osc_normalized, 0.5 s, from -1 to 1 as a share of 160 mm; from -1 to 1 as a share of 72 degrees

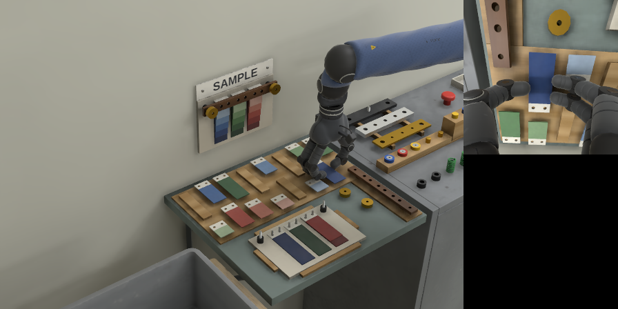R 734 -253 16, 0 0 -100, 12 99 0, 32, tips 0 -28 159, 15 26 160, -15 26 160. Base. Camera -318 1038 1225, 61 -55 -57, -67 -74 0

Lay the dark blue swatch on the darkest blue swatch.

[0.001, 0.002, 0.071, 0.000, 0.000, 0.000, 0.78, 0.000, 0.004, -0.006, 0.000, -0.013, -0.001, 0.000, -0.009, 0.002, 0.000, 0.000, 0.000]
